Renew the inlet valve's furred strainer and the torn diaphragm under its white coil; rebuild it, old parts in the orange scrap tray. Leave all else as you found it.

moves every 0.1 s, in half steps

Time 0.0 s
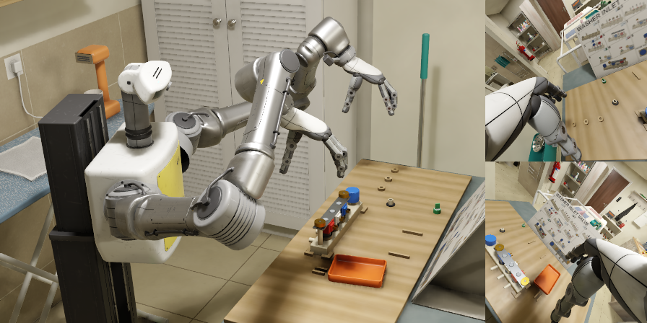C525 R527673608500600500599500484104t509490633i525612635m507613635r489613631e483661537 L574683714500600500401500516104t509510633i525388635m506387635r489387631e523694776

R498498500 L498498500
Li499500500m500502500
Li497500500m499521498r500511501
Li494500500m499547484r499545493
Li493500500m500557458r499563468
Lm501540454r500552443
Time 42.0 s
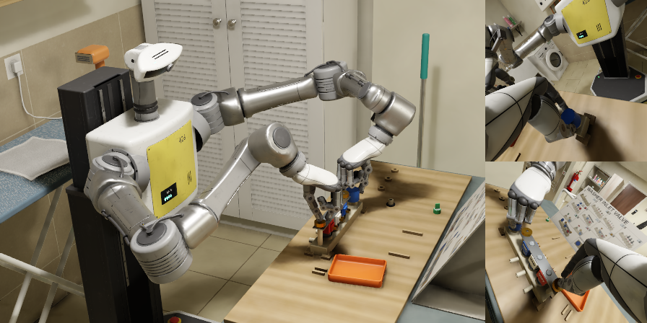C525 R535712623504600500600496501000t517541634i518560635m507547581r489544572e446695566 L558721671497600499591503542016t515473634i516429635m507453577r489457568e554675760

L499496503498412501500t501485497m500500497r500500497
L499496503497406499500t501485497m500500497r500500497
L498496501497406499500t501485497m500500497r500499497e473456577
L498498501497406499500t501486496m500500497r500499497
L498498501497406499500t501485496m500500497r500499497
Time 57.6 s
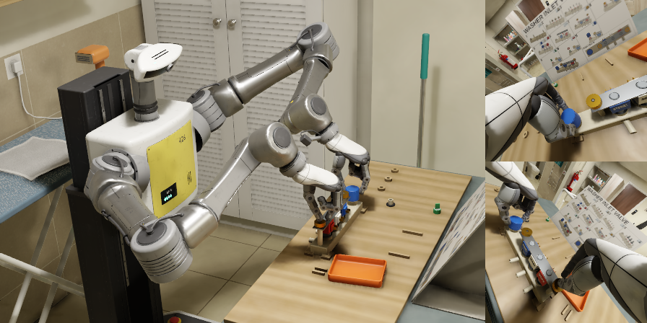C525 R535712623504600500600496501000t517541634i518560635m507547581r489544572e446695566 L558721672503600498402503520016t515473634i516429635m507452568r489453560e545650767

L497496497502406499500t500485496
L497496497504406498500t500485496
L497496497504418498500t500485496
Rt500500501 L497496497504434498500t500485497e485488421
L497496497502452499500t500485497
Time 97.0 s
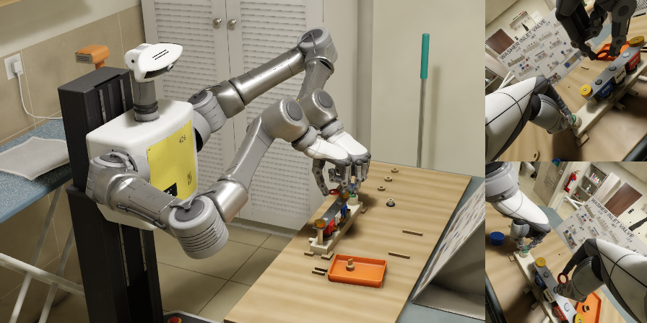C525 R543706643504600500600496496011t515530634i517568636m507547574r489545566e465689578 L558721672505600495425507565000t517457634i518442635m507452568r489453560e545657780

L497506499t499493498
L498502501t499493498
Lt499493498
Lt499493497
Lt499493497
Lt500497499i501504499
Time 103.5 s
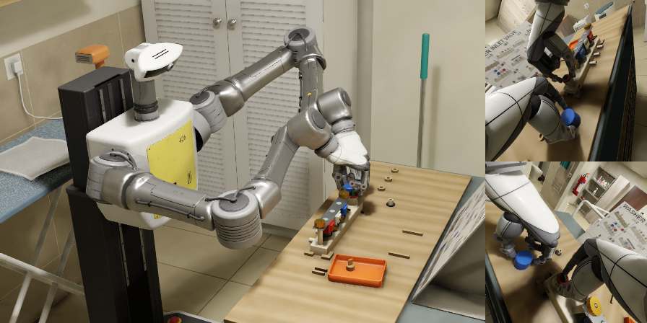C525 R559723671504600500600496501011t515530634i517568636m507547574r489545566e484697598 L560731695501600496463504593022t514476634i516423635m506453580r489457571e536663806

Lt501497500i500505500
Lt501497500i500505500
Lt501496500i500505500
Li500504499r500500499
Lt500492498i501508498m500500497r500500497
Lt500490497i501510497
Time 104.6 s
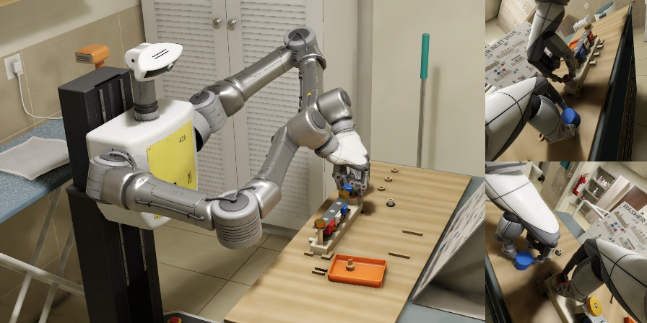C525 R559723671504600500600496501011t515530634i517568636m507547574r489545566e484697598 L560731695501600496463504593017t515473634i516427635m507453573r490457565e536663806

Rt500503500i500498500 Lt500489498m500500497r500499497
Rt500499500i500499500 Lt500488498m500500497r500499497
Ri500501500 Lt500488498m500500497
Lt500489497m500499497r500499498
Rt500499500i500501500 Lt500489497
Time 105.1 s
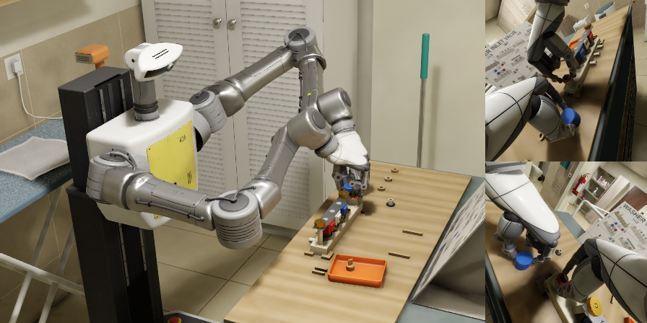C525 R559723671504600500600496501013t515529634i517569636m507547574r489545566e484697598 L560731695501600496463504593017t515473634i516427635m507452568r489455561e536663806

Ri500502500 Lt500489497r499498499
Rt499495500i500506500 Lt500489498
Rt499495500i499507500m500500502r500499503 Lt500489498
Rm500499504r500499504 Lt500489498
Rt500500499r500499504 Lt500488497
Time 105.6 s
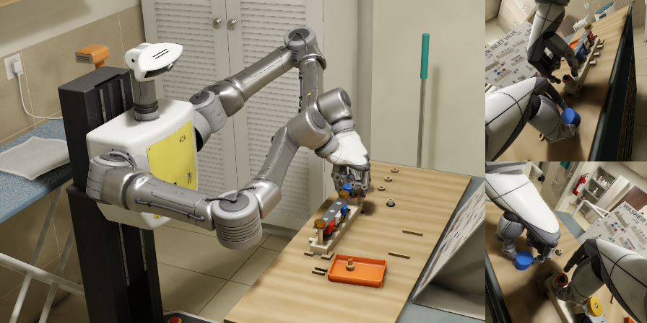C525 R559723671504600500600496501022t514524634i516576636m507547577r489544569e484697598 L560731695501600496463504593018t515473634i516427635m507452568r488453560e536663806

Rt500501500m500500502 Lt500488497
Rm500501502r500500502 Lt500489497
Rr500500501 L497494497500498500500t500489498
Rm500500502 L497486493500492500500t500489498
R496494500 L497478488499482498500t500489498
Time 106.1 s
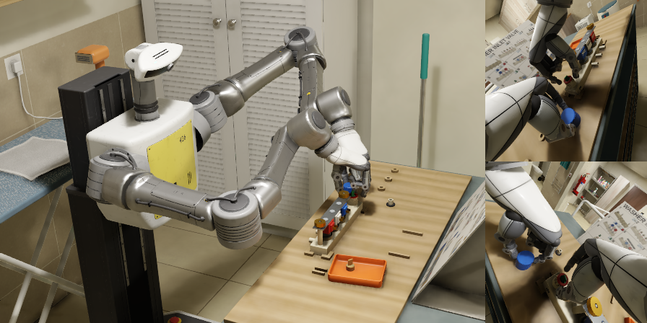C525 R559723671504600500600496501021t514525634i516577636m507547580r489543571e484697598 L560729694501600496460504591017t515473634i516427635m507452568r488453560e536663806

R496482500 L496474486499470498500t500489497
R497464499 L495474485500458500500t500488497i502511498e510488474
R497442497 L495472483500448500500t500487497i502513497
R491430484 L495472483502444499500t500486497i502514497
R480430465 L496472480502442499500t500486497
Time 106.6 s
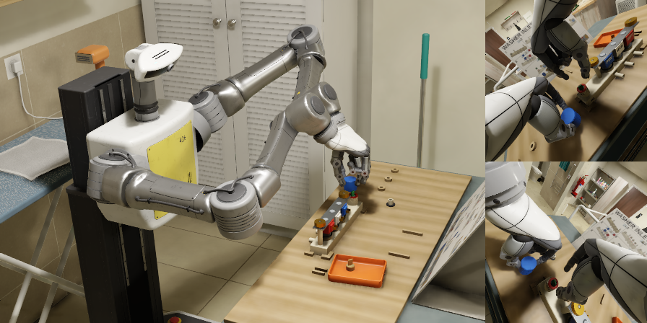C525 R558711669504600500600496501021t514525634i516577636m507547580r489543571e484691598 L560723691502600497426504567017t515473634i516427635m507452568r488453560e538660800

R470446441 L495472478502442499500t500485497
R458468418 L494474476501442497500t500485496
R449488404e435502426 L494474476502442499500t500486496e517466418
R447500399 L494476476502440499500t500486496e512462412
R449506398 L493476475502440499500t499486496e508460409
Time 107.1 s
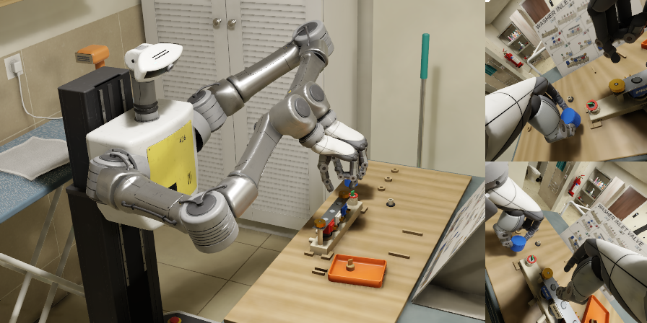C525 R547706647504600500600496501021t514525634i516577636m507547580r489543571e470689583 L559716685504600498402504521017t515472634i516427635m507452568r488453560e542652782

R449510398 L495478474502442499500t499486497
R451510403 L495478474502442499500t499486497
R453508412 L495480474502440499500t499486497
R463500431 L494484472503440501500t499486496
R474496450 L494486472503442501500t499486496e489478404
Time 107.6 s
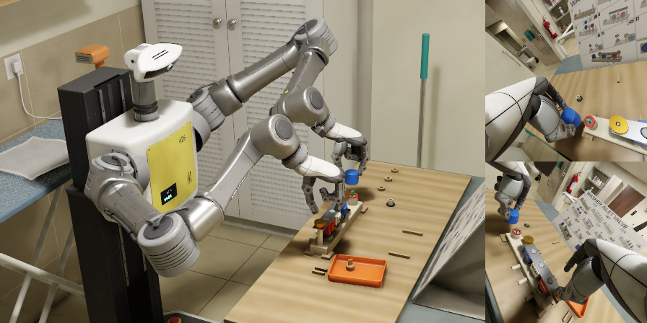C525 R536708625504600500600496501021t514525634i516577636m507547580r489543571e450693568 L558712678504600500405504469017t515473634i516427635m507452568r488453560e542644759

R485496471 L494490472503448501500t499486496e483476411
L496496471502456499500t499486497e477472418
L497504477500468500500t499486497i502514496e481480436
L497514488500482500500t499486497e491496460
L498516496t499486496
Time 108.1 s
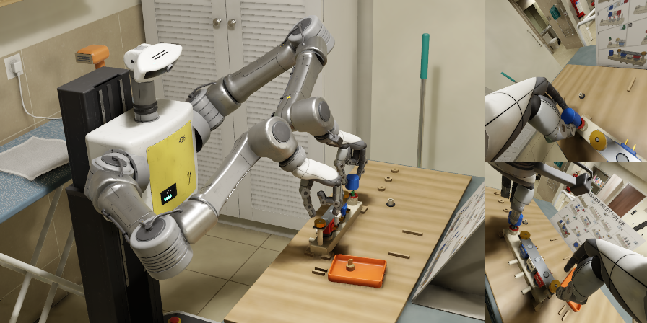C525 R535708623504600500600496501021t514525634i516577636m507547580r489543571e447693567 L558713672503600502418504443017t515473634i517428635m507452568r488453560e538639743

L498510501t499485497
Lt499485497
Lt499485497
Lt499485496
Lt499485496
Lt499485496
R499498503 L500498504t499485496
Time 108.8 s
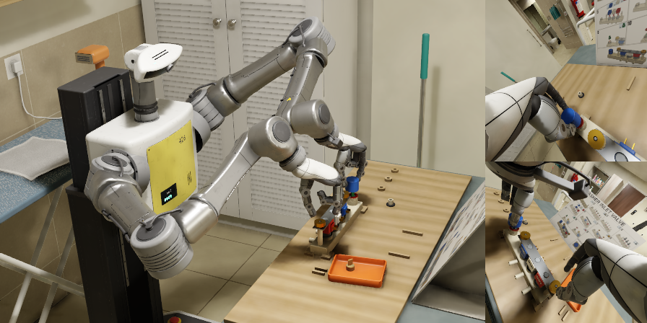C525 R535708623504600500600496501021t514525634i516577636m507547580r489543571e447693567 L558714672503600502418504443017t515473634i517428635m507452568r488453560e538640742

Lt499485496
Lt499485496
R499498503 L499500503t499485496
Lt499485496
Rt500502500i500496500 Lt499485496
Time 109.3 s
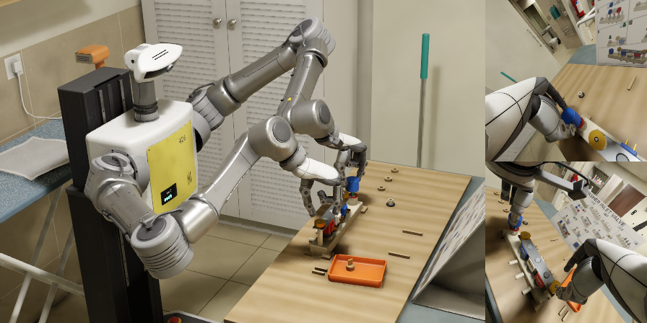C525 R535708623504600500600496501021t514525634i516577636m507547580r489543571e447693567 L558714673503600502418504443017t515473634i517428635m507452568r488453560e538640742

Rt501505500i500493500 L498502501t499485496
Rt501505500i500493500 L498508501t499485497
Rt501505500i501493500 L499512498t499485497
Rt501504500i501493500 L499510498t499485496
Rt501504500i501493500 L500504500t499485496
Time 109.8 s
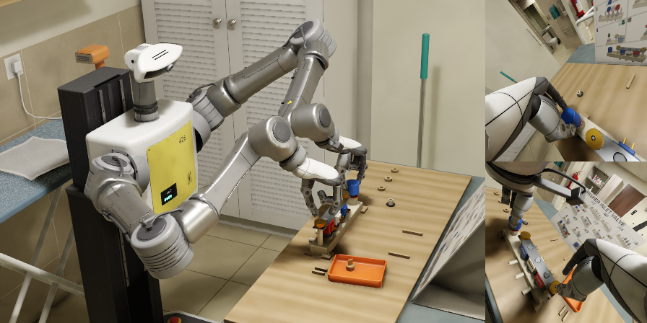C525 R535708623504600500600496501009t515531634i517567636m507547580r489543571e447693567 L558716672503600502418504443017t515473634i517428635m507452568r488453560e539641741

Rt501504500i501493499 Lt499485496
Rt501504500i500496499 Lt499485496
Rt501504500i500498500 Lt499485496
R499506503t501504500 Lt499485496
R499514503t501504500 Lt499485496
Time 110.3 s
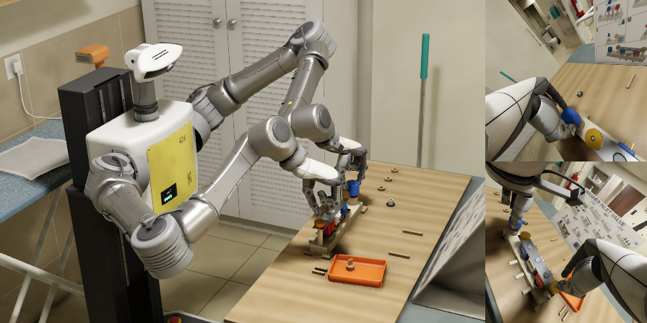C525 R535708623504600500600496501001t516537634i517561636m507547580r489543571e447693567 L558716672503600502418504443017t515473634i517428635m507452568r488453560e539641741

R499516503t500504499i500496499m500500499r500500499 Lt499485496
R498512501t500501500i500499500m499500500r500500501 Lt499485496
R498510501t500501500i500501500r500500501 Lt499485496
R498508501i500502500 Lt499485496
R499506503 Lt499485497
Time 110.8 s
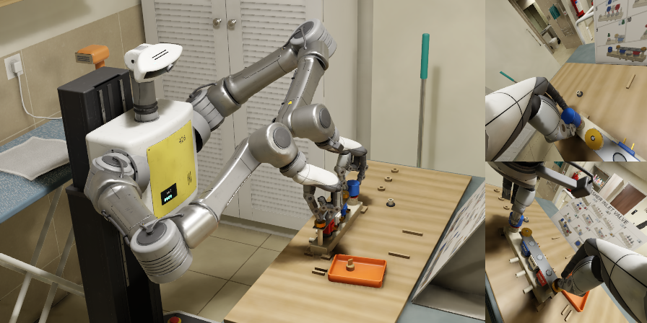C525 R535712623504600500600496501000t517540634i518560635m506547580r489543572e446695566 L558716672503600502418504443017t515473634i517428635m507452568r488453560e539641741

Lt499485497
Lt499485496
Lt499485496
L499500503t499485496
L500504500t499485496
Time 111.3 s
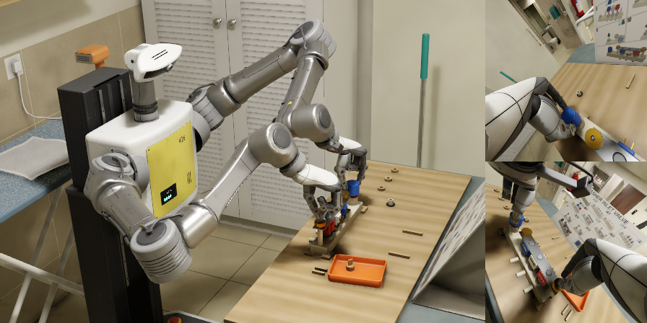C525 R535712623504600500600496501000t517541634i518560635m506547580r489543572e446695566 L558716672503600502418504443017t515473634i517428635m507452568r488453560e539641741

Rt500500501 L500508500t499485496
L501510502t499485496
L499512503t499485496
L499514503t499485496
L499512503t499485496
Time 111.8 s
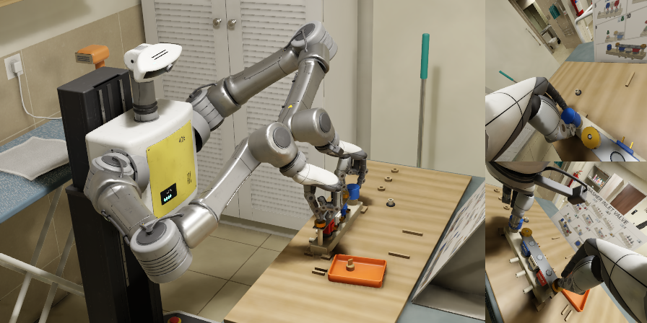C525 R535712623504600500600496501000t517541635i518560635m506547580r489543572e446695566 L558719672503600502418504443017t515473634i517428635m507452568r488453560e540643741

L499506503t499485496
Lt498485496
Lt498486497
Lt498486497
Rt500499499 Lt498486496
L500500500t498486496
R499504503 L500500500500502500500t498486496
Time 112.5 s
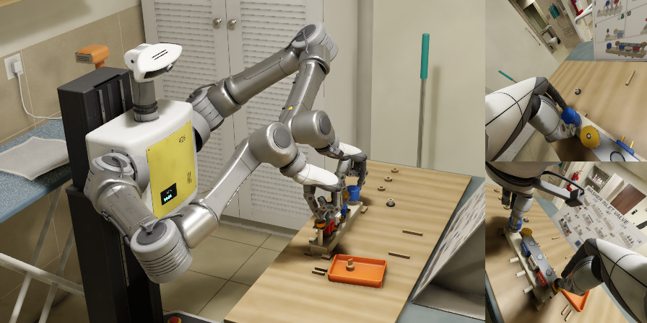C525 R535712623504600500600496501000t517541634i518560635m506547580r489543572e446695566 L558720672503600502418504443017t515473634i516427635m507452568r488453560e540643741

L500500500500504500500t498486497
L500498500500506500500t498486497
L500498500500510500500t498486497
Rt500500501 L500500500500514500500t498485496
L500500500500522500500t498485496
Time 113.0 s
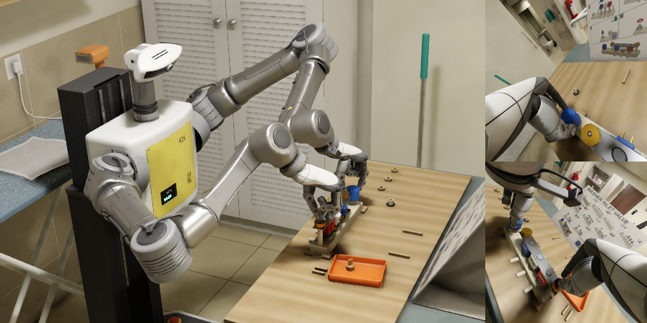C525 R535712623504600500600496501000t517540634i518560635m506547580r489543572e446695566 L558720672503600502414504449017t515473634i516427635m507452568r488453560e541643742

L500500500500530500500t498485496
L500500500500546500500t498485496
L500500500498562501500t498486496e510510559
L500500500498578501500t498486496
L500500500497588499500t498485497
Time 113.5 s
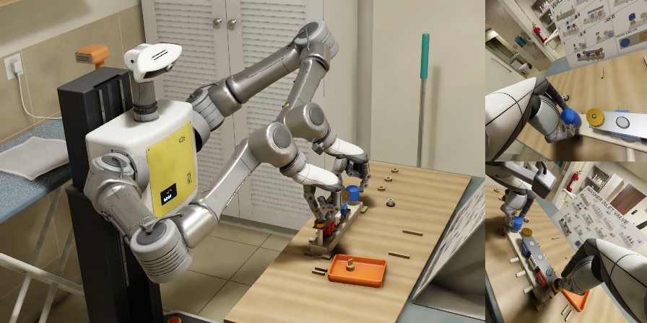C525 R535712623504600500600496501000t517541635i518560635m506547580r489543572e446695566 L558721672504600501400504492017t515473634i516427635m507452568r488453560e543645755

L500498500497592499500t498485497e513532599
L500498500498592501500t498485497
L498500501498592501500t498484496
L498500501498594501500t498485496e497530582
L498500501498594501500t497484496
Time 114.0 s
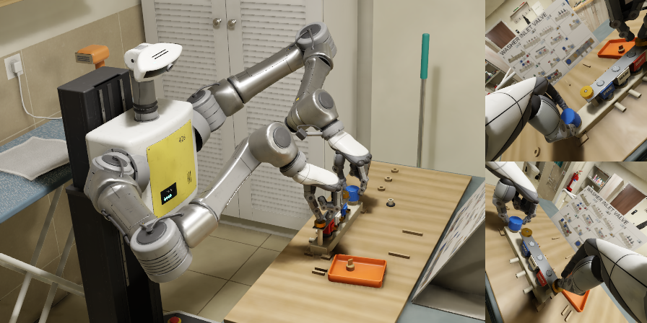C525 R535712623504600500600496501000t517540635i518560635m506547580r489543572e446695566 L558721672503600499426503568017t515473634i516428635m507452568r488453560e544652778

L498500501498592501500t497485496
Rt500501500 L498500501498588501500t497485496
L500500500498584501500t497485496
L500500500498582501500t497485497e515530494
L500500500500586500500t497486497
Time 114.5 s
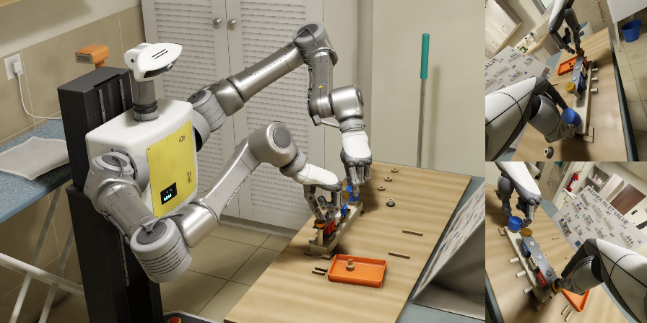C525 R535712623504600500600496501000t517541635i518560635m506547580r489543572e446695566 L558721672501600496487504599017t515473634i516428635m507452568r488453560e543656784

L498500501501590502500t497485496
L497500499501594502500t497485496
Rt500500499 L498500501501596502500t497485496
L498500501503594501500t497485496
L496500502503594501500t497485496e526540404
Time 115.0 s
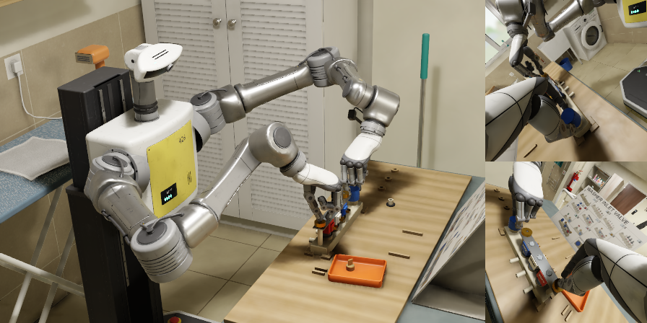C525 R535712623504600500600496501000t517540634i518560635m506547580r489543572e446695566 L558721671498600496569504573017t515473634i516428635m507452568r488453560e552670772

L496500502503594501500t497486496
L496500502503586501500t497486496
Rt500501500 L498500501504572498500t497485496e504514413
L499500503504552498500t497485497
L499498503504534498500t497485497
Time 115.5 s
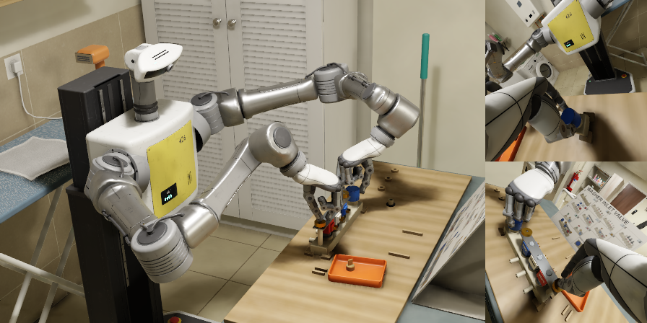C525 R535712623504600500600496501000t517541634i518560635m506547580r489543572e446695566 L558721671495600498599505514017t515473634i517428635m507452568r488453560e554675752

L499498503504520498500t497485497
Lt497485496
Lt496490497i501509498
Rt500501501 L499500503t497493498i501505499
Lt497493499m500500501r500501501
